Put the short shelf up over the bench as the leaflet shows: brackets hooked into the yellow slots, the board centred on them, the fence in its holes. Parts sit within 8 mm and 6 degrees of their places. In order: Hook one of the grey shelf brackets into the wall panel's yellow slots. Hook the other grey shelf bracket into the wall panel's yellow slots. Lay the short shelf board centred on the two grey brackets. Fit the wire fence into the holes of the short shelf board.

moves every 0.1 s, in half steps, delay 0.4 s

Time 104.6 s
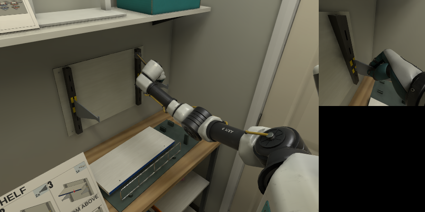C532 R493622514463581546561483578000t516537624i521551626m504549624r488546622l472549610e541614410

hold
hold
hold
R501494498
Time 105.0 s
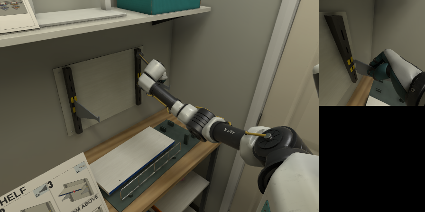C532 R495621512463581545560485578000t516537624i521551626m504549624r488546622l472549610e544615410

R498494499499498497500
R495492502498498495500
R493492501498498495500
R490494502500498496500
R493496501
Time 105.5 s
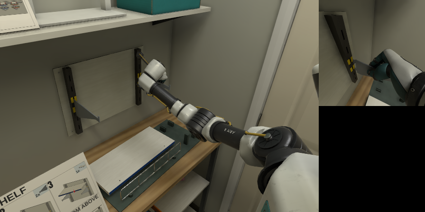C532 R494621513463581544560485579000t516537624i521552626m504549624r488546622l472549610e543614410

R495494502
R495494502
R494492504
R490494507
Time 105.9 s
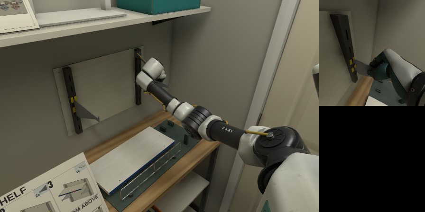C532 R492621514465583543558484580000t516537624i521552626m504549624r488546622l472549610e538611409

R489496506
R500498496500500500500
hold
hold
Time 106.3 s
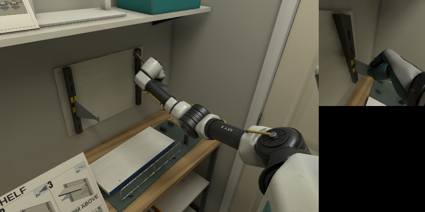C532 R492621515465584543558484580000t515537624i521551626m504549624r488547622l472549610e535609409

hold
Rt502519493i499489495m501495498r500500499
hold
hold
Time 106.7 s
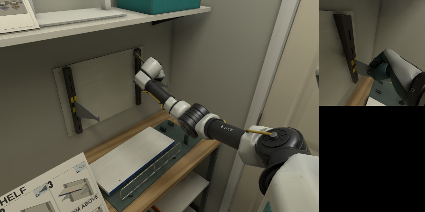C532 R491621515465584542558484580000t516537625i521551626m504549624r488546622l472549609e536609409

hold
hold
hold
hold
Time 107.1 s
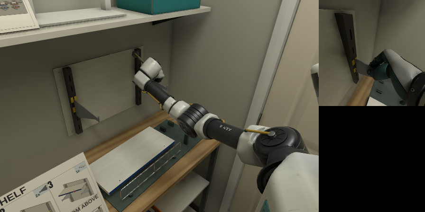C532 R491621515465584543558484580000t517538624i521552626m505549625r488547621l472549610e536609409

hold
R501494498
R497494503
R494494504
R495496502
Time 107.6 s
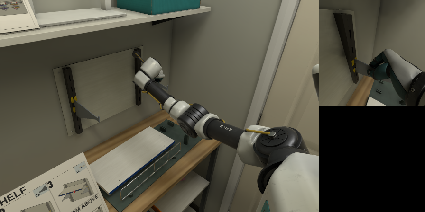C532 R491621515465584543558484580000t517538624i521552626m505549625r488547621l472549610e536609409

R496500498502500501500t501519493r500501501
R499506497
R502508496r500499499
R502512496
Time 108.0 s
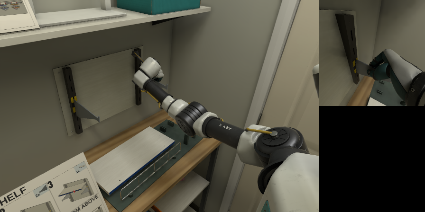C532 R490621517465584542558484580000t516538624i521552626m505549625r488547621l472549609e533606408

R502510496
R501508494
hold
hold
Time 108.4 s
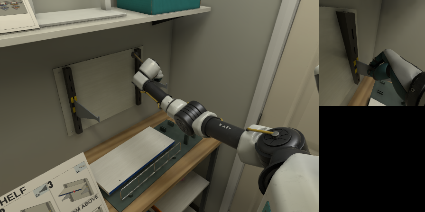C532 R490623517465583543558483580000t516538624i521552626m505549625r487547621l472549610e533607408

hold
Rm500494497r500500501
hold
hold
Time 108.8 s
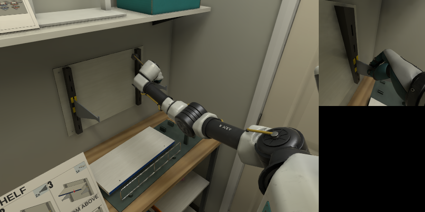C532 R490624517465583543558483579000t516538624i521552626m505549625r487547621l472549610e533608408

R502496496r501498499
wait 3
Rt501511496i500493497m500496498r500499500
Rt500502500i500499500m500499500r500499500
Rt500498500i500502500m500502500r500502500l500502500
Rt500497500i500504500m500504500r500505500l500504500
Rt500493499i500510500m500513501r500514501l500509500
Rt500493499i500510499m500511500r500510500l500512500
R502496495t499497500i500506500r500509500l500509500
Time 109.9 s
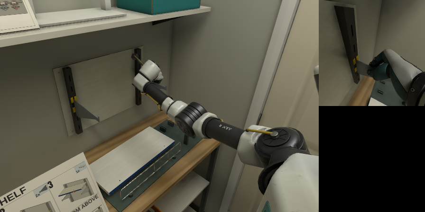C532 R490624517465583543558483580000t516536625i521552626m505549625r488546622l472549609e533608408

Rt499501500i500501500r500505500l500507500
hold
Rt500502500m499500500
hold
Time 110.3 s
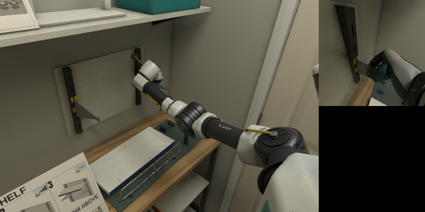C532 R489625517465583543558483580016t516530624i521562625m505561625r488558622l472559609e533607408

hold
R508480493t500490500i500510500m500510500r500510500l500509500
R512464488t500478500i500522500m500520500r500517500l500519500
R518446484t500468500i500532500m500532500r500525501l498526499
R517438481500498500500t500466499i500535499m500529502r500535500l499528495
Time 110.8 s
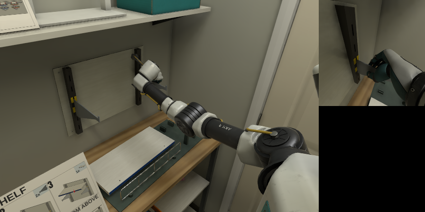C532 R489625517465583543558483580015t515532624i521562626m504562625r488562622l472564609e533608408

R516436479502494495500t500476498m500525500r500526500l501519494
R510444472503488488500t500487498r500517498l501513494
R503464464508478473500
R494484456512466459500
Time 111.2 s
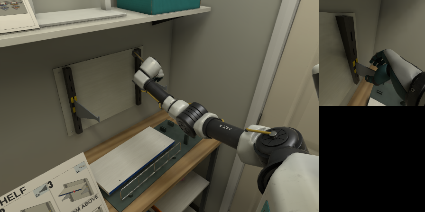C532 R491617515465583543558483580066t515507625i521588626m504587626r488584623l471588610e536608410

R488496444513452447500l500502499
R486498434513444438500
R484500427510438430500
R483506425506438428500
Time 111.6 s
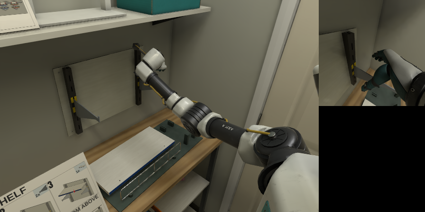C532 R493609510472586543545473585096t515488623i521606624m504606626r488607622l472603603e541612410

R483512425502436426500
R483516426502436426500
R485520432502436426500
R486526434502436428500
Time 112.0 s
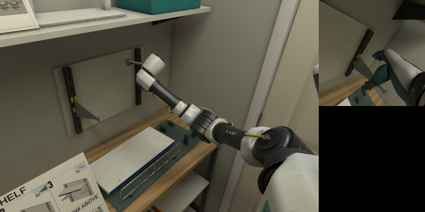C532 R490609497495590543493457590096t515488623i521606624m504606626r488607621l472604602e550619411

R488530438502434428500
R491534441501432430500
R494538445502432433500
R497540448504430434500
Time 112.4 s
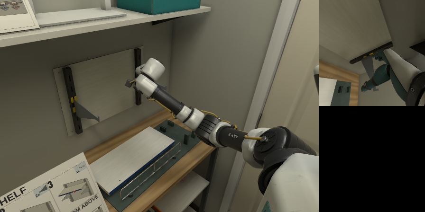C532 R488614483521585549436474572096t515488623i521606624m504606626r488607621l472604602e552622409

R497544453504428434500
R500548456503428435500
R501552459502426437500
R503554464501426439500
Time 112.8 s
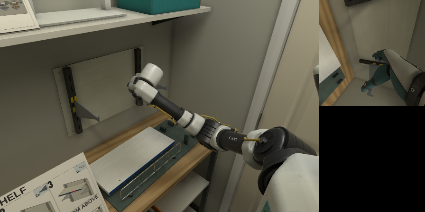C532 R487621472532570564406513533096t515488623i521606624m504606626r488607621l472604602e554626407

R505556469498426440500
R508560473496424441500
R509564475494422445500
R509568480489420447500
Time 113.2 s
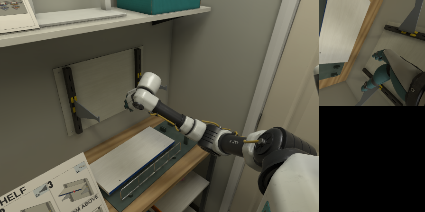C532 R486631464522554581418555486096t515488623i521606624m504606626r488607621l472604602e556630405

R510570487485422451500
R510570492480428456500
R509564495478438466500
R506554496477450474500
